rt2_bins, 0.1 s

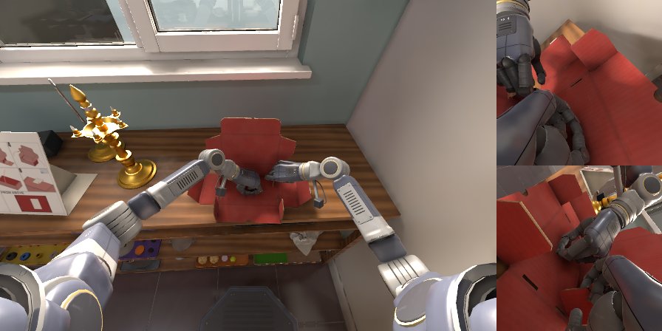R 529 -113 40, 45 14 -88, 4 98 18, 15, tips 17 27 106, 17 69 108, 6 44 78, -10 40 66, -21 39 59. L 490 -12 -4, 1 -8 -100, -4 100 -8, 0, tips 18 -40 104, 20 -50 105, 7 -45 62, -10 -43 56, -22 -41 51. Base. Head 0 50. Camera 105 0 631, 64 0 -76, 0 -100 0

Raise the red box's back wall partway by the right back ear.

0 115 128 138 128 128 128 216 128 128 128 128 128 128 128 128 128 128 128 128 128 128 128 128 128 128 128 128 128 255 128 128 128 128 128 128 128 128 128 128 128 128 128 128 128 128 128 128 128 128
